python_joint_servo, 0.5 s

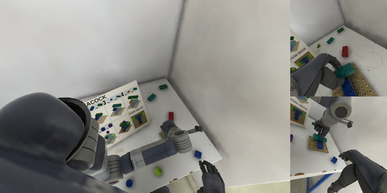R joints 8 -55 -5 124 45 -22 -59, 279 -130 78, 33 10 -94, 90 27 35, 96, tips 15 -12 123, 21 106 124, 4 106 125, -13 107 122, -28 104 102. L joints -51 6 11 93 -39 -91 92, 421 70 44, 15 -9 -98, -62 -79 -2, 25, tips 16 -25 124, 24 -66 125, 7 -66 125, -10 -43 56, -22 -41 51. Torso joints 654. Base. Head 33 50. Camera 92 41 712, 54 35 -77, 54 -84 0
right.servo_j([0.137, -0.952, -0.092, 2.172, 0.787, -0.380, -1.023])
right.gripper.move(0.096)
right.move_thumb(0.015, -0.012, 0.123)
right.move_index(0.021, 0.106, 0.124)
right.move_middle(0.004, 0.106, 0.125)
right.move_ring(-0.013, 0.107, 0.122)
right.move_little(-0.028, 0.104, 0.102)
left.servo_j([-0.895, 0.110, 0.197, 1.627, -0.688, -1.580, 1.598])
left.gripper.move(0.025)
left.move_thumb(0.016, -0.025, 0.124)
left.move_index(0.024, -0.066, 0.125)
left.move_middle(0.007, -0.066, 0.125)
left.move_ring(-0.010, -0.043, 0.056)
left.move_little(-0.022, -0.041, 0.051)
torso.move(0.654)
base.move(0.000, 0.000, 0.000)
head.move(0.571, 0.874)

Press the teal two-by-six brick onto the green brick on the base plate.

right.servo_j([0.147, -0.949, -0.094, 2.176, 0.778, -0.392, -1.019])
right.move_index(0.023, 0.106, 0.124)
right.move_ring(-0.013, 0.084, 0.120)
right.move_little(-0.027, 0.094, 0.106)
left.servo_j([-0.893, 0.106, 0.197, 1.588, -0.682, -1.555, 1.618])
left.gripper.move(0.011)
left.move_thumb(0.018, -0.055, 0.113)
left.move_index(0.022, -0.052, 0.120)
left.move_middle(0.006, -0.051, 0.119)
left.move_little(-0.021, -0.041, 0.051)
torso.move(0.653)
